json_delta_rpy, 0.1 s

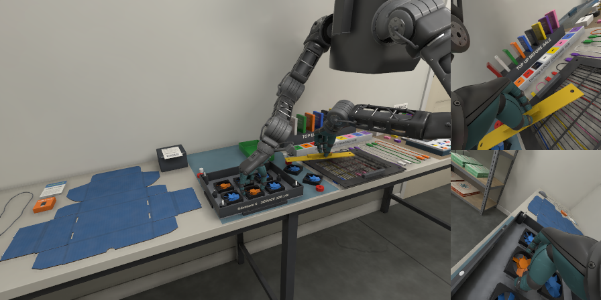R 495 207 824, -1 0 -100, 98 21 -1, 36, tips 15 12 124, 15 81 125, 6 44 71, -10 40 63. L 159 62 864, 0 -3 -100, 1 100 -3, 7, tips 14 -35 124, 23 -57 125, 6 -58 125, -10 -43 56. Base. Camera 659 941 1292, -10 -92 -38, -99 13 -6

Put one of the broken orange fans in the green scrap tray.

{"right": {"grip": 0.22}, "left": {"grip": 0.00}}
